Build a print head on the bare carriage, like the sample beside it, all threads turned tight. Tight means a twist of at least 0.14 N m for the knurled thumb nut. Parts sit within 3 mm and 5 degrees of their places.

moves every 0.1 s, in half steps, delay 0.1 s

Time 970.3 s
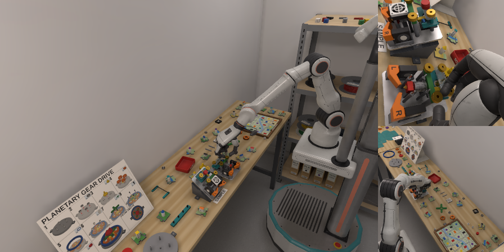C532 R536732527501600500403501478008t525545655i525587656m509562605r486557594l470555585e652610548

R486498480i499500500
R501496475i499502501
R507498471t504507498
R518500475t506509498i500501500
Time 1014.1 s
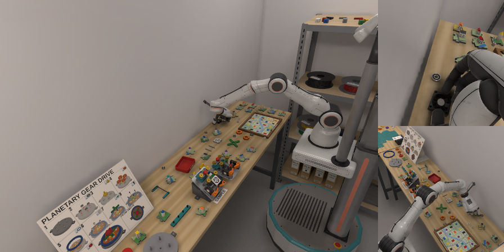C532 R540750653477594526574500568018t524538654i524594656m509562600r486557589l470556580e620644579

R502492501m500500496r500501496
R502486501m500500496r500501496l500501497
R503478499t501505498m500500496r500501496l500501497
R503472499t501506498m500500496r500501496l500501497
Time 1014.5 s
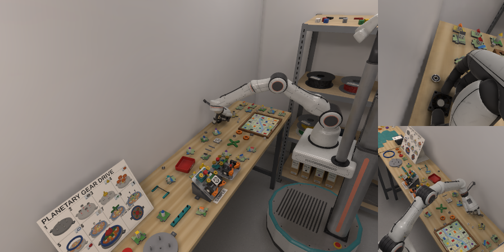C532 R540747653477594526574500567018t524539655i524594656m509562594r486558584l470558576e620643578

R502468501i501495499m500500496l500501497
R502474501m500501496r499502498
R502484501
hold
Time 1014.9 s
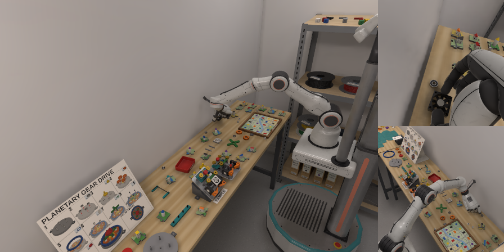C532 R540742653477594525574500568018t524539655i524594656m509563589r486559581l469559573e622641578

Rm500501499r500502498l500501499
hold
R504496495
R508488473499498502500
R511476447497496503500
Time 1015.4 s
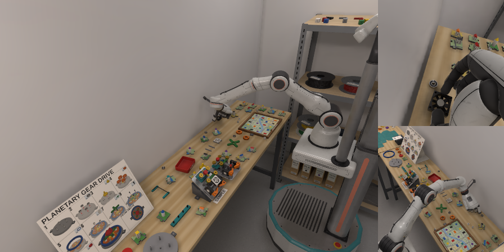C532 R540741650476594525573500568019t524539655i524594656m509564589r486561579l469560572e623639577

R514466416497496503500
R515462397497496501500
R511462385497494501500
R509466384497496501500
